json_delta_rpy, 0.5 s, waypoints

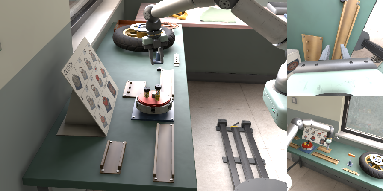R 614 -177 113, -13 0 -99, -95 -28 12, 35. Base. Camera 586 1380 700, 5 -90 -44, -100 -6 2

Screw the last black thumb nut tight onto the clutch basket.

{"arm": {"position": {"x": 3.6, "y": -102.6, "z": -27.1}, "rotation": {"roll": 8.1, "pitch": -1.0, "yaw": 50.4}}, "base": {"forward": 0.0, "left": 0.2, "turn_left": 0.0}}
